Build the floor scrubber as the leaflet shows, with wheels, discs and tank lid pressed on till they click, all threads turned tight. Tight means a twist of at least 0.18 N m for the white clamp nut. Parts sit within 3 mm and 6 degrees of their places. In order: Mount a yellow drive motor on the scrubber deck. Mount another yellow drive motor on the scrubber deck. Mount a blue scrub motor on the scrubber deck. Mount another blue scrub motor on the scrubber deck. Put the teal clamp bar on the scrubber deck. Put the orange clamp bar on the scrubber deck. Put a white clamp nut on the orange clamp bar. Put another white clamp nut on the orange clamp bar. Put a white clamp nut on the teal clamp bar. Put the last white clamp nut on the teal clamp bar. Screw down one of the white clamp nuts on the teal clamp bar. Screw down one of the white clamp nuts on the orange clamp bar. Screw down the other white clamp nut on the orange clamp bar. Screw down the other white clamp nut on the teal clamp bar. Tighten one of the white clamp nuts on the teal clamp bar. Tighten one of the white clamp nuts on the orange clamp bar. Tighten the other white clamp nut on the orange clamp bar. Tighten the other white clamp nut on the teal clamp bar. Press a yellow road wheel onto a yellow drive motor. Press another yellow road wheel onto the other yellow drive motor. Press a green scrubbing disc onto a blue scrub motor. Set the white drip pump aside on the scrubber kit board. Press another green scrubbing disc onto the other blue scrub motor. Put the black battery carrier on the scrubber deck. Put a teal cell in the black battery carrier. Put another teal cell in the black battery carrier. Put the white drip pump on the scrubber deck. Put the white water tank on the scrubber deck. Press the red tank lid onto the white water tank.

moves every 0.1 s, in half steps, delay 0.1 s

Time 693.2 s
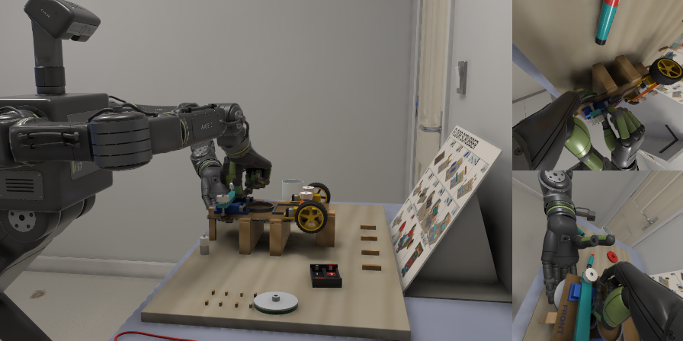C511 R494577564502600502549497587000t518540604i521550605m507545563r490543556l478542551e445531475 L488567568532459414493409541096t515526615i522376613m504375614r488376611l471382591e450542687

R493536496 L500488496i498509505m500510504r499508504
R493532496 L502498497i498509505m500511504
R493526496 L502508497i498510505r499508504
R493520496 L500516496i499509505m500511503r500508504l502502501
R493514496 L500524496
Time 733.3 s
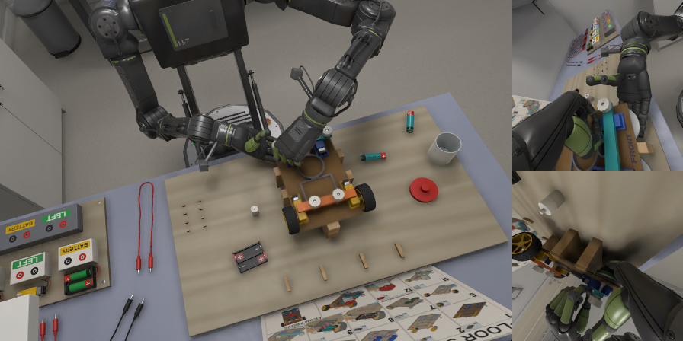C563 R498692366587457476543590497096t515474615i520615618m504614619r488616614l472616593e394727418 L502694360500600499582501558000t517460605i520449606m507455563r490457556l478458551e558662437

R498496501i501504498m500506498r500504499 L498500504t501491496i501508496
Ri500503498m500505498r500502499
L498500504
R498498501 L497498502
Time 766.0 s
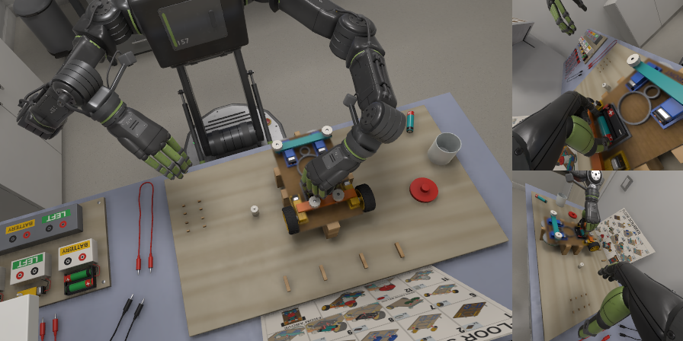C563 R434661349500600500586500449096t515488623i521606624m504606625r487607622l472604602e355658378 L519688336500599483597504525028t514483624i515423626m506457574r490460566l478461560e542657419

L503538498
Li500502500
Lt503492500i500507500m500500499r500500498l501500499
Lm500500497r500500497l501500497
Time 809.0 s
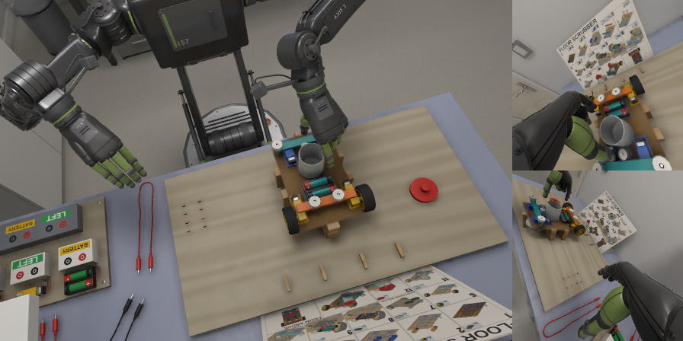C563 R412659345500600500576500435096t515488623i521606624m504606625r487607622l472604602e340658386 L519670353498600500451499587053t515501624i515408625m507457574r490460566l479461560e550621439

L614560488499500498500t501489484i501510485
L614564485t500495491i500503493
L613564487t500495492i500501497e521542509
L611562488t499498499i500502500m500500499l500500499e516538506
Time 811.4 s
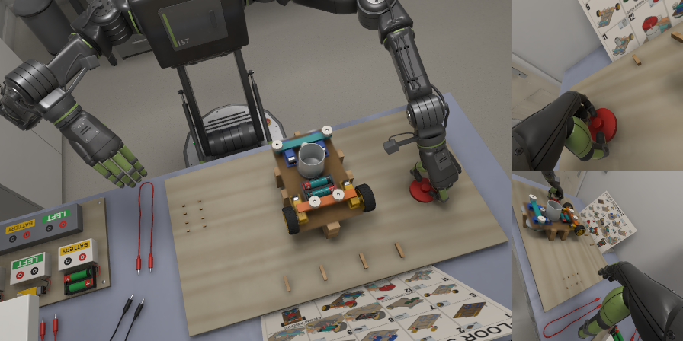C563 R412659345500600500576500435096t515488623i521606624m504606625r487607622l472604602e340658386 L586714342500600500451500587018t517477607i517432608m507457575r490460566l479461560e558650437

Lt501496500i501505500
Lt500496500i500505500
Lt500496500i500505500
Lt500496500i500505500
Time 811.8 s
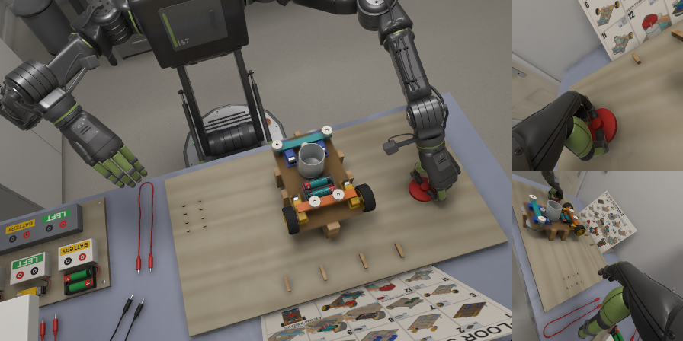C563 R412659345500600500576500435096t515488623i521606624m504606625r487607622l472604602e340658386 L586714343500600500451500587010t518473607i518439608m507457575r490460566l479461560e558651437

Lt500499499i500502499m500500499
L498498501t500495497i501505496m500500497r500500498l500500498
Lt501491495i502509494r500500497l500500497
Lt501491496m500500497r500500497
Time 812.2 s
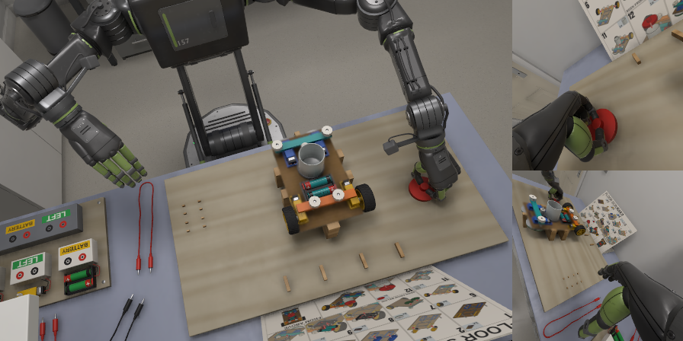C563 R412659345500600500576500435096t515488623i521606624m504606625r487607622l472604602e340658386 L586714343500600500451500587007t517471606i518440608m507457573r490460565l479461559e558651437

Lt501490495i503512494m500500497r500500497l501500497
Lm500500497r500500497
Lm500500497l501499498
Li500512494m500500497r500499497l500500498
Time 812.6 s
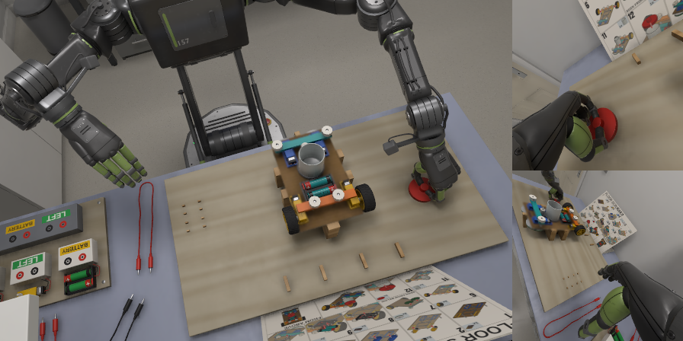C563 R412659345500600500576500435096t515488623i521606624m504606625r487607622l472604602e340658386 L586714343500600500451500587006t519469606i521439608m507457569r490460561l479461555e558651437

hold
Lm500500497r500499497l500500498
L497478502
L494442502
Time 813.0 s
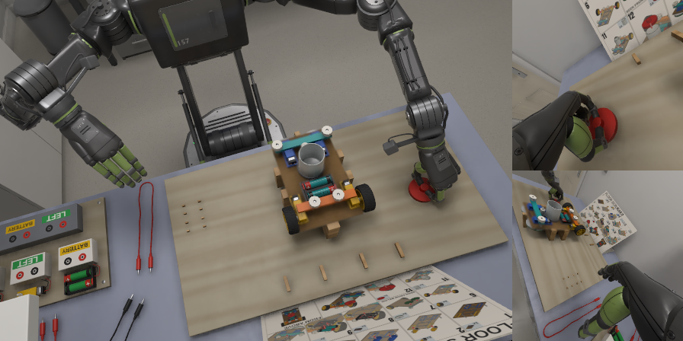C563 R412659345500600500576500435096t515488623i521606624m504606625r487607622l472604602e340658386 L586714342500600500451500587006t518469607i520439608m507456566r490459558l479461553e558651437

L473414507t500491496i500513493m500499498r500499498l500499499e503452515
L439408511
L410416514
L394430516t501491495m500499499r499499499l500499499
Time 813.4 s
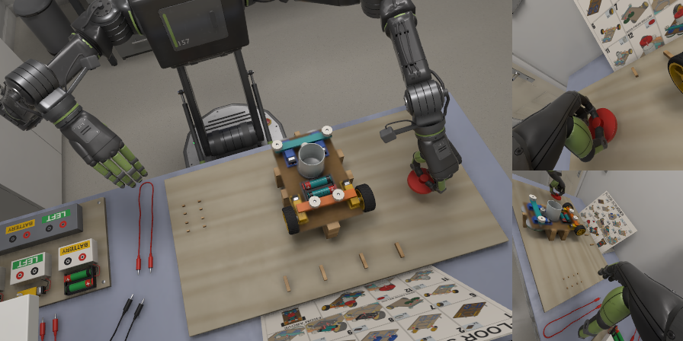C563 R412659345500600500576500435096t515488623i521606624m504606625r487607622l472604602e340658386 L579699344500600500451500587006t518469607i518439608m507456563r490458556l478460552e559642441

L385438517e494454512
L385442517
L385442517
L384442516
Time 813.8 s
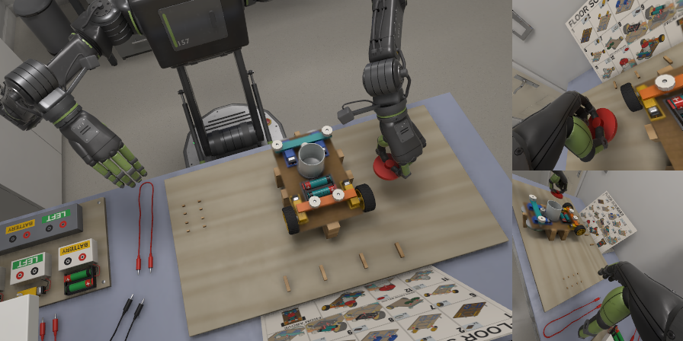C563 R412659345500600500576500435096t515488623i521606624m504606625r487607622l472604602e340658386 L556686347500600500450501587007t519469607i518439608m507455563r490457556l478459551e559633444

L385442517e474456484
L385442517e466452480
L388452518e464458476
L395470518e466468473
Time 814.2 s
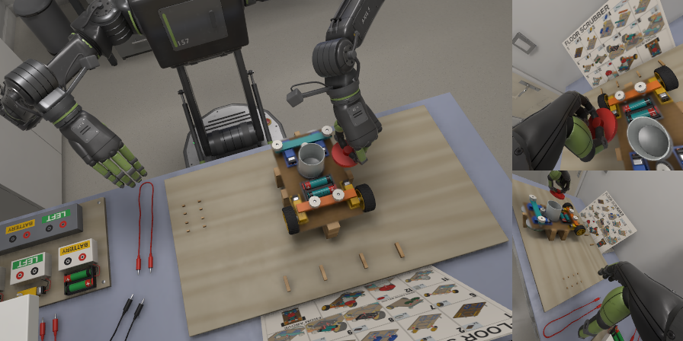C563 R412659345500600500576500435096t515488623i521606624m504606625r487607622l472604602e340658386 L531673351500600500451501587007t519469607i518439608m507455563r489457556l478459551e554623442

L422498514
L460532506
L488540504
L500522503
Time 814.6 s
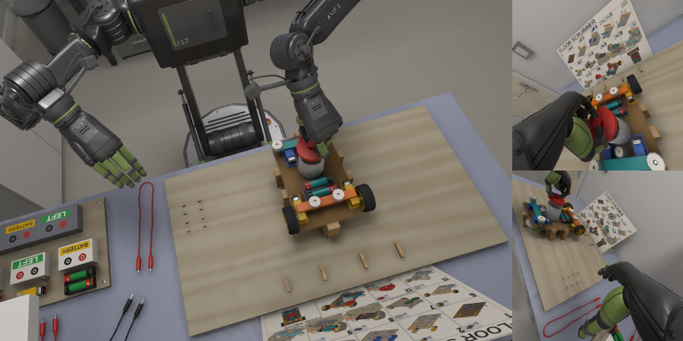C563 R411659345500600500576500435096t515488623i521606624m504606625r487607622l472604602e340658386 L514673354500600500450500587007t519469607i518439608m507455563r489457556l478459551e548620437

hold
hold
Lt499492496
L501498502
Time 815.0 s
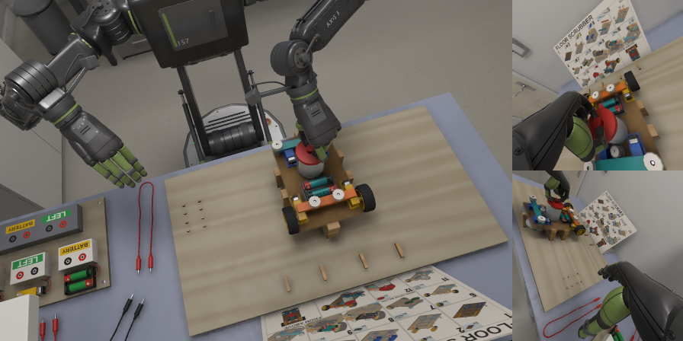C563 R412659345500600500576500435096t515488623i521606624m504606625r487607622l472604602e340658386 L514676354500600500451500587007t519469607i518439608m507455563r489457556l478459551e549621437

L502502503497500500500
L503504505494500499500
L502504503
L501502502
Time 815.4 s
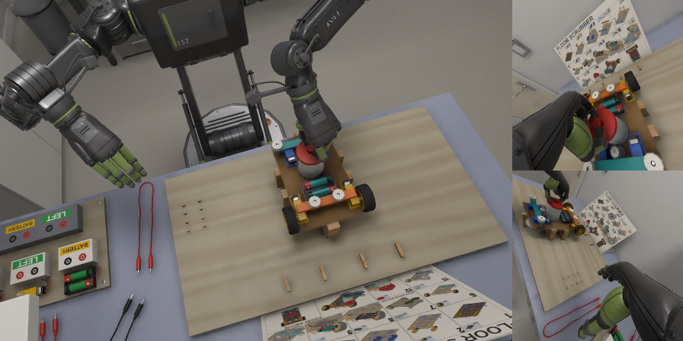C563 R412659345500600500576500435096t515488623i521606624m504606625r487607622l472604602e340658386 L514677354500600498451502587007t518469607i518439608m507455563r489457556l478459551e549621437

L501502502
L500504503
L500506503
L501506502
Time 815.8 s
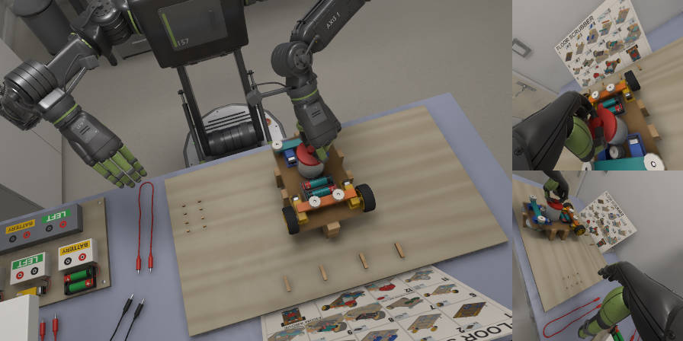C563 R412659345500600500576500435096t515488623i521606624m504606625r487607622l472604602e340658386 L514678354500600498451502587007t518469607i518439608m507455563r489457556l478459551e550622437

L501506502
L501508502
L500508503
L501508504
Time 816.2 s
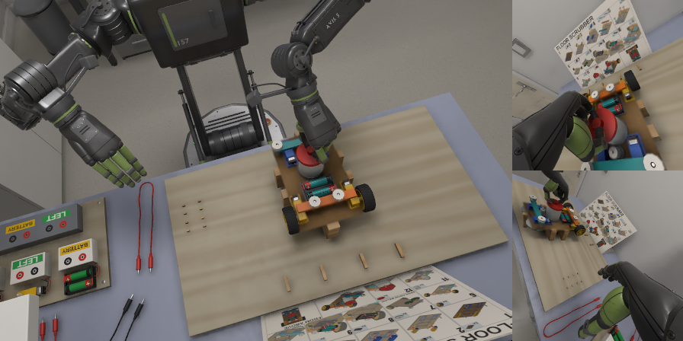C563 R412659345500600500576500435096t515488623i521606624m504606625r487607622l472604602e340658386 L515678354501600497451503587007t518469607i518440608m507455563r489457556l478459551e550622437

hold
hold
L501496502
L501488502
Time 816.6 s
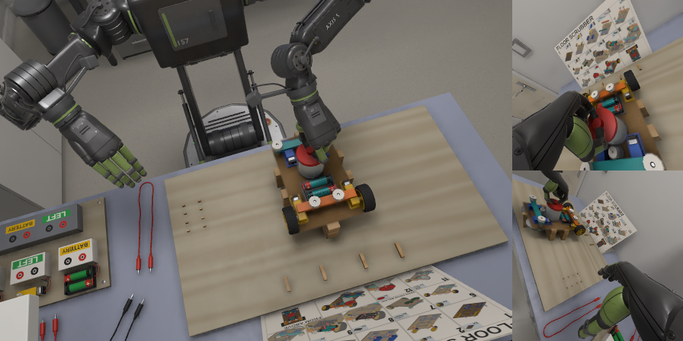C563 R412659345500600500576500435096t515488623i521606624m504606625r487607622l472604602e340658386 L514679354501600497451503587007t518470607i518440607m507455563r489457556l478459551e550622437

L503488500503500505500
L504490499504500509500
L503494500501500509500
L501496502501500504500
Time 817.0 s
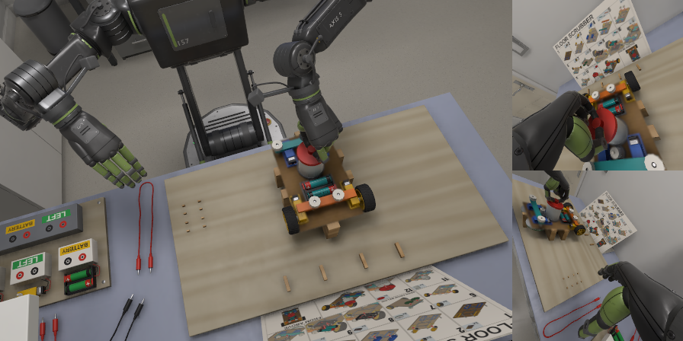C563 R412659345500600500576500435096t515488623i521606624m504606625r487607622l472604602e340658386 L515677353497600499451499587007t518469607i518440608m507455563r489457556l478459551e550623437

hold
hold
hold
hold
hold
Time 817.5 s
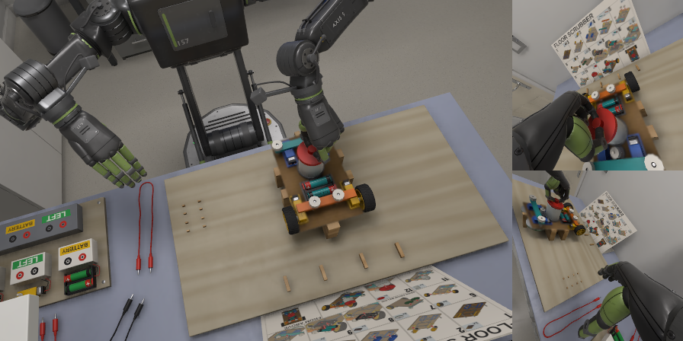C563 R412659345500600500576500435096t515488623i521606624m504606625r487607622l472604602e340658386 L515677353495600500451498587007t518469607i518440608m507455563r489457556l478459551e550623437

L501498504
hold
L500498503
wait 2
L501502502497500502500
L500504503495500503500
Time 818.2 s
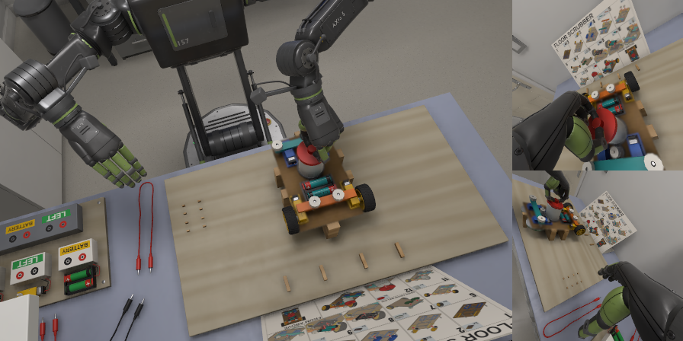C563 R412659345500600500576500435096t515488623i521606624m504606625r487607622l472604602e340658386 L515677354495600500451498587007t518469607i518440608m507455563r489457556l478459551e551623438

L500504503495500503500e502498506
L501504502e500498503
L501504502
L501506502
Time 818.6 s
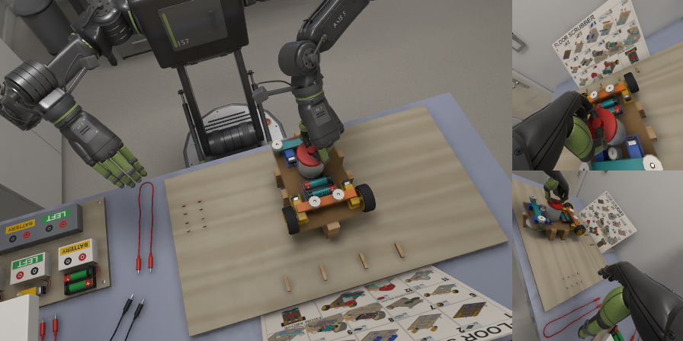C563 R412659345500600500576500435096t515488623i521606624m504606625r487607622l472604602e340659386 L515678353493600497451499587007t518469607i518440608m507455563r489457556l478459551e551623439

L500508503
L500510503
hold
L502510503
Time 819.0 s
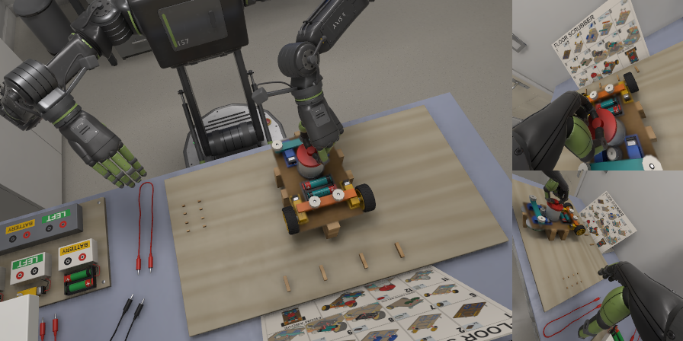C563 R412659345500600500576500435096t515488623i521606624m504606625r487607622l472604602e340658386 L514679353493600496451500587007t518470607i518440608m507455563r489457556l478459551e551623439

hold
hold
L502498503
L502490503
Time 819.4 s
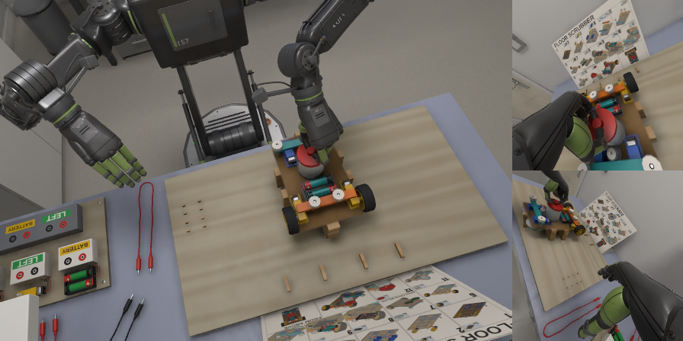C563 R412659345500600500576500435096t515488623i521606624m504606625r487607622l472604602e340659386 L514679353493600496451500587007t518470607i518440608m507455563r489457556l478459551e551624438

L504488502501500509500
L504490502499500513500
L504494502500500510500
hold
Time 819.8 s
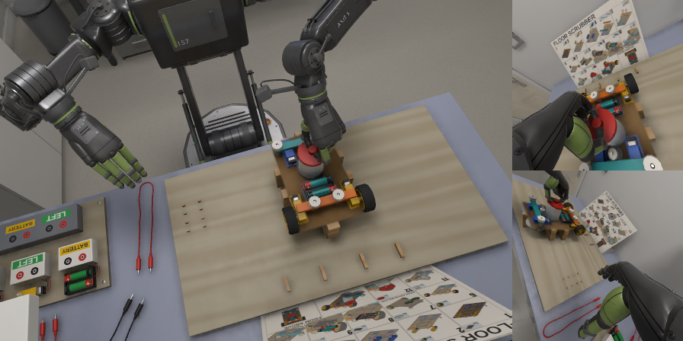C563 R412659345500600500576500435096t515488623i521606624m504606625r487607622l472604602e340659386 L515677353488599497451497587007t518469607i518440608m507455563r489457556l478459551e553624440

hold
hold
L500500503497500502500
L500502503493500505500
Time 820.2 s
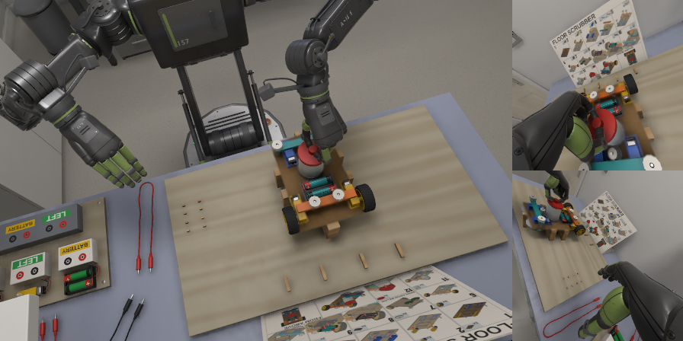C563 R412659345500600500576500435096t515488623i521606624m504606625r487607622l472604602e340658386 L515677353487599497451496587007t518469607i518440608m507455563r489457556l478459551e553625440

L502502503
L501504502
L498504501498500501500
L498504501
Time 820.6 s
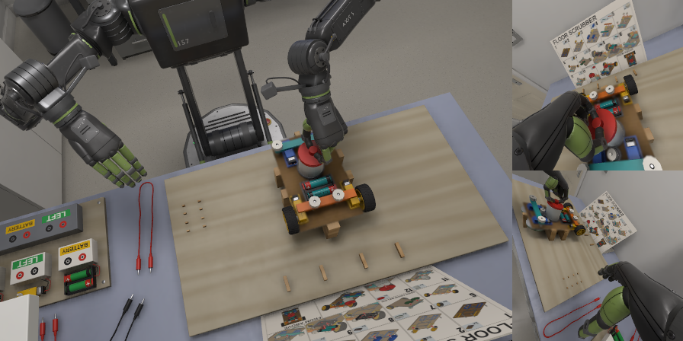C563 R412659345500600500576500435096t515488623i521606624m504606625r487607622l472604602e340658386 L515678353485599494451497587007t518469607i518440609m507455563r489457556l478459551e554626441

L500506503
L502508503
hold
L501508502
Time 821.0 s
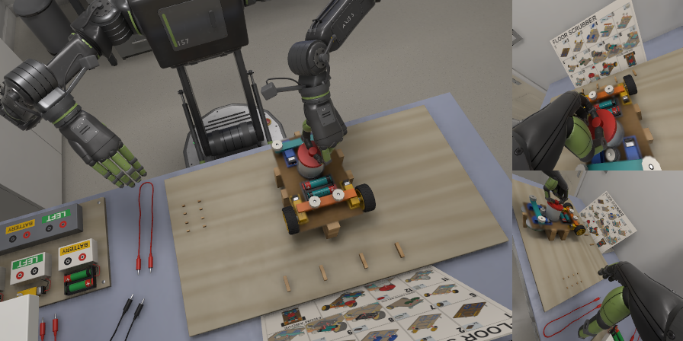C563 R412659345500600500576500435096t515488623i521606624m504606625r487607622l472604602e340658386 L515679353484599494451498587007t518469606i518439609m507455563r489457556l478459551e555626441

hold
Li503514492
hold
hold
L500498503
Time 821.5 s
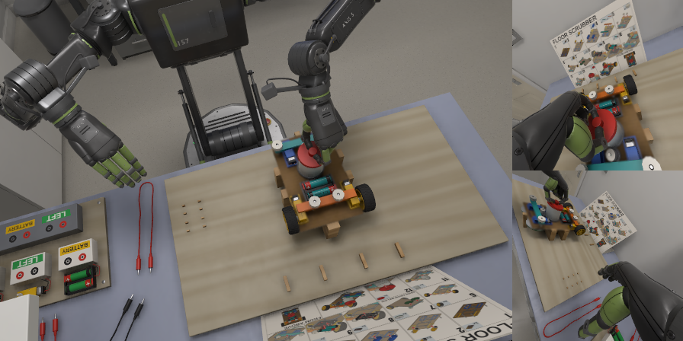C563 R412659345500600500576500435096t515488623i521606624m504606625r487607622l472604602e340659386 L515679353484599494451498587007t518469606i519439609m507455563r489457556l478459551e555627441

L500490503499500498500
L500486503491500494500
L499488506485500493500
L497492507489500495500
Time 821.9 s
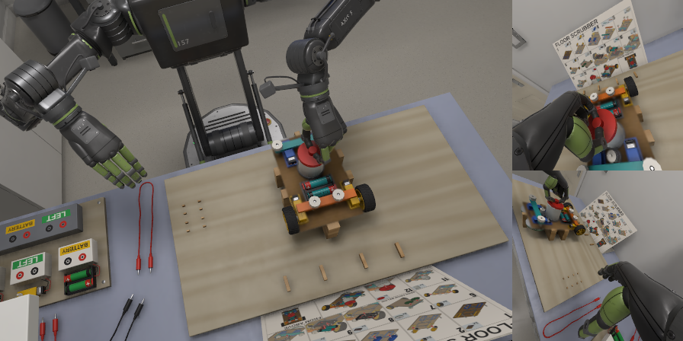C563 R412659345500600500576500435096t515488623i521606624m504606625r487607622l472604602e340659386 L515677353487599490451502587007t517469607i519440609m507455563r489457556l478459551e555626442

hold
hold
hold
hold
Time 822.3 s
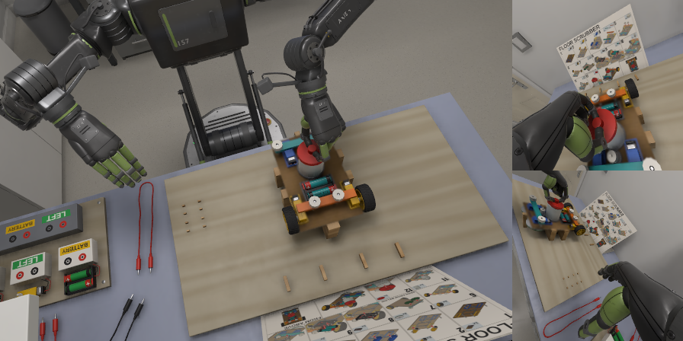C563 R412659345500600500576500435096t515488623i521606624m504606625r487607622l472604602e340658386 L515677353488598487451506587007t517469607i519440609m507455563r489457556l478459551e555626443

L502500503501500502500
L502502503502500503500
L502504503
L500504503
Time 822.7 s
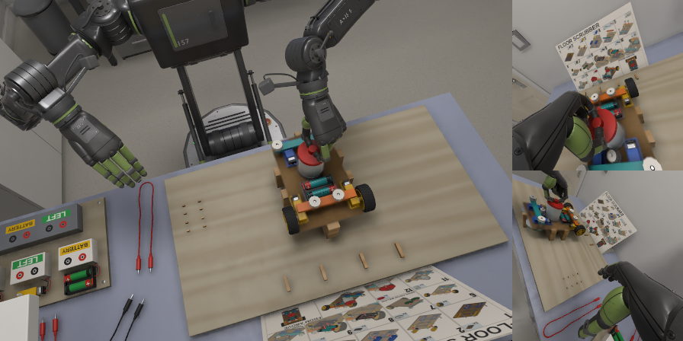C563 R412659345500600500576500435096t515488623i521606624m504606625r487607622l472604602e340658386 L515677353487598488451504587007t517469607i519440609m507455563r489457556l478459551e555626443

L500504503e496494498
L500504503
L500504503
L500506503
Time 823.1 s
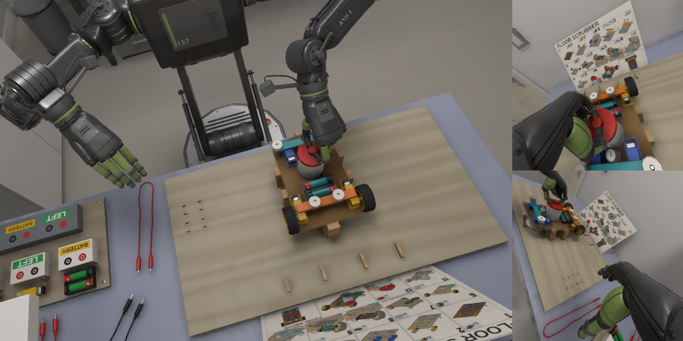C563 R412659345500600500576500435096t515488623i521606624m504606625r487607622l472604602e340658386 L515679353486598488451504587007t517469607i519440609m507455563r489457556l478459551e555626443

hold
L501504502
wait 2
L501508502
L500512503
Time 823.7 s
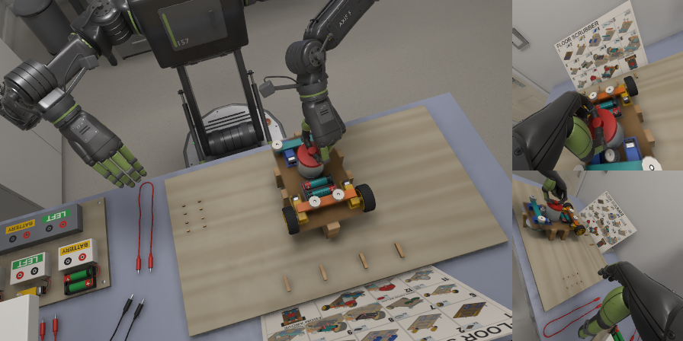C563 R412659345500600500576500435096t515488623i521606624m504606625r487607622l472604602e340658386 L515679353486598488451504587007t517469607i519440609m507455563r489457556l478459551e555626443

L500518503
L502522503
L502526503
L502530503
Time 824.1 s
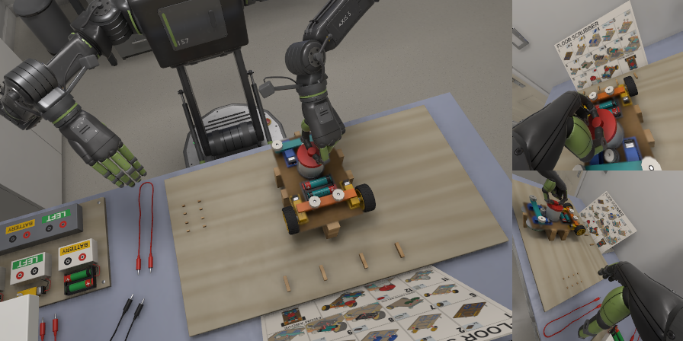C563 R412659345500600500576500435096t515488623i521606624m504606625r487607622l472604602e340658386 L515680353486598487451505587007t518469606i519439608m507455563r489457556l478459551e555627442

L502534503t501491496i501513494
L502538503
L504538502
L504538502
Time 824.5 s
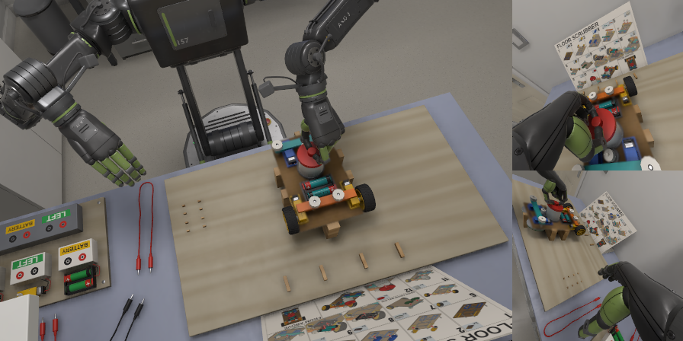C563 R411659346500600500576500435096t515488623i521606624m504606625r487607622l472604602e340659386 L514680353486598486451505587007t517468605i518438608m507455563r489457556l478459551e556627442

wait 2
L504518502t500496499i501507498
L504500502t500500501i500501500
L504498502t500502500i500498500
L504494502t500505500i500496500
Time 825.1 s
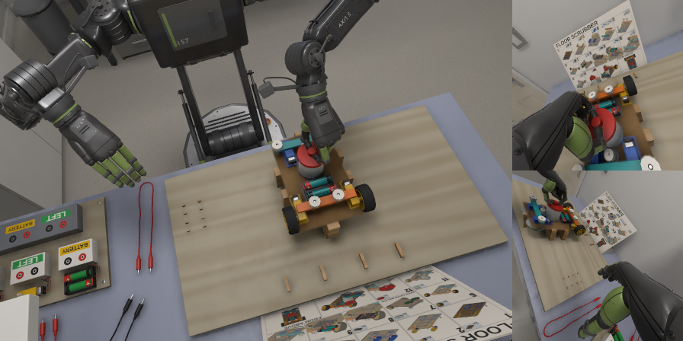C563 R411659345500600500576500435096t515488623i521606624m504606625r487607622l472604602e340659386 L515680353486598488451504587007t517468606i518438608m507455563r489457556l478459551e555627442

L503482505t499507501i499493499m500501503r500501502l500501501
L505468507t499506501i499495500m500501506r500502506l501502505
L505462507t500502500r500501504l501501504
L503468508m500500506r500501503l501502504e496482508
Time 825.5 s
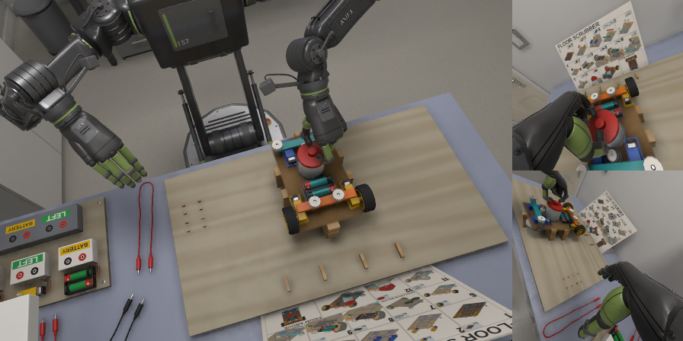C563 R412659345500600500576500435096t515488623i521606624m504606625r487607622l472604602e340658386 L516677354487598488451504587016t516475606i517432608m507456566r490459558l478460552e556626443

L501480504m500500505r500501505l500501504e496486505
L500492503m500501505
Lt500499501r500500504l500499503
L501498502
